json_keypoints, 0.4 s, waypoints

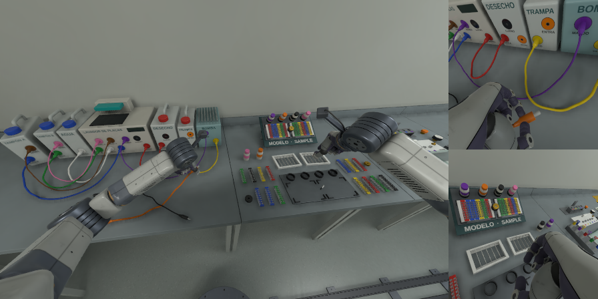R 530 -342 196, 19 22 -96, 74 -67 -1, 13, tips 17 27 106, 17 67 108, 6 44 74, -10 40 66, -21 39 59. L 537 129 74, 8 -33 -94, -61 -76 22, 2, tips 18 -34 106, 19 -58 109, 7 -45 62, -10 -43 56, -22 -42 51. Base. Head 0 43. Camera 133 0 581, 73 0 -68, 0 -100 0
{"right": {"points": [507.1, -367.6, 310.6, 517.7, -330.4, 195.8, 542.3, -352.7, 195.6], "thumb": [17.1, 27.1, 106.3], "index": [17.3, 66.8, 107.5], "middle": [6.3, 43.8, 74.0], "ring": [-9.6, 40.0, 65.8], "little": [-21.1, 39.0, 59.2]}, "left": {"points": [527.4, 169.3, 187.0, 530.1, 120.9, 76.7, 543.5, 137.8, 71.8], "thumb": [18.3, -34.3, 106.3], "index": [18.6, -57.7, 108.5], "middle": [6.5, -45.0, 62.5], "ring": [-9.9, -42.6, 56.0], "little": [-21.8, -41.5, 50.6]}, "base": [0.0, 0.0, 0.000], "head": [0.000, 0.750]}

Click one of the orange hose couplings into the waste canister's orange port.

{"right": {"points": [507.2, -367.5, 310.6, 517.5, -330.2, 195.8, 542.5, -352.9, 195.6], "thumb": [17.1, 26.6, 107.1], "index": [17.0, 66.6, 107.2], "middle": [6.3, 43.9, 74.2], "ring": [-9.7, 40.2, 65.6], "little": [-20.9, 39.6, 58.5]}, "left": {"points": [590.9, 254.8, 183.0, 609.6, 201.6, 76.6, 614.2, 220.3, 69.9], "thumb": [19.3, -49.3, 97.3], "index": [22.4, -41.7, 98.4], "middle": [6.6, -44.3, 63.1], "ring": [-10.4, -42.5, 55.8], "little": [-21.4, -41.5, 50.5]}, "base": [0.0, 0.2, 0.000]}
